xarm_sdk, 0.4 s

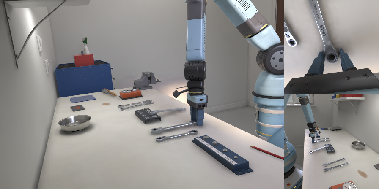R 460 257 16, 0 0 -100, 64 -77 0, 44. Camera 217 1195 372, 46 -86 -22, -89 -46 -9
arm.set_servo_cartesian([460.1, 257.3, 15.7, -179.9, 0.2, 39.9])
arm.set_gripper_position(402)

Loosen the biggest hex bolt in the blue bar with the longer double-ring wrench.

arm.set_servo_cartesian([475.0, 271.7, 16.1, -179.9, 0.2, 43.4])
